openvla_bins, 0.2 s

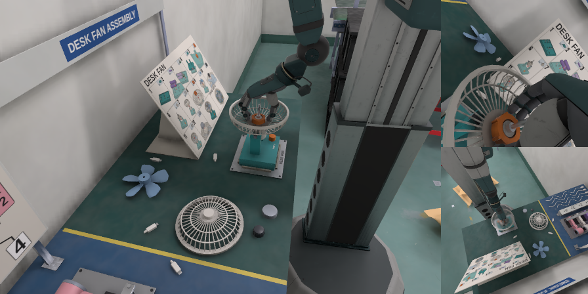R 113 -91 827, 1 72 69, -98 -14 16, 48, tips 15 15 124, 21 78 126, 4 78 125. Base. Camera 608, -4 -78 -63

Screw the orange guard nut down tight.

128 129 127 173 82 94 126 128 128 128 128 128 128 128 128 128 128 128 128
